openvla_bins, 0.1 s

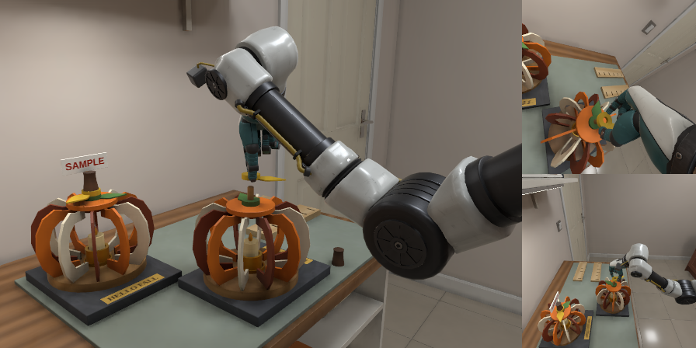R -17 -6 745, 0 97 25, -10 -25 96, 16, tips 15 24 124, 15 68 126, 7 44 65, -10 42 58, -21 41 53. Base. Camera 422, 1 -97 -25

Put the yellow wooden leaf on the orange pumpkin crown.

128 130 129 127 135 130 3 128 128 128 128 128 128 128 128 128 128 128 128 128 128 128 128 128 128
